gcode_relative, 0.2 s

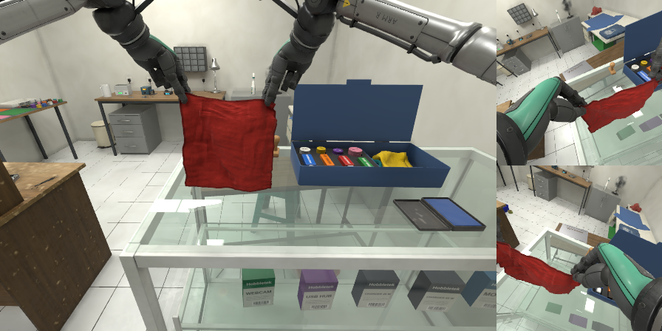R 662 -47 260, 0 35 -94, 100 -1 0, 0, tips 14 40 125, 24 46 124, 5 46 125, -10 43 56, -22 42 51. L 657 147 266, 0 -34 -94, -100 2 0, 0, tips 15 -40 125, 24 -50 125, 6 -48 125, -10 -43 56, -22 -41 51. Base. Head 0 23. Camera 130 0 365, 89 0 -46, 0 -100 0

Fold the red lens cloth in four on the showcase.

T1 G91 G1 X-6.0 Y0.5 Z-20.8
T2 G91 G1 X-6.2 Y0.2 Z-20.7
